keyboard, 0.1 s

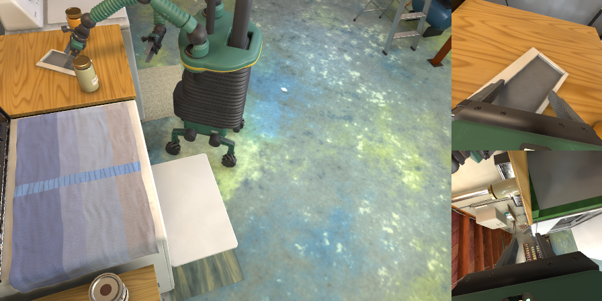R -332 1153 1449, -15 0 -99, 0 100 0, 44. L -738 1133 1357, -59 79 -16, -27 0 96, 110. Base. Camera 2112, 8 81 58, 100 -10 0

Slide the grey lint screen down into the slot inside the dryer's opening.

L> d7 w3 i1 q4 l2
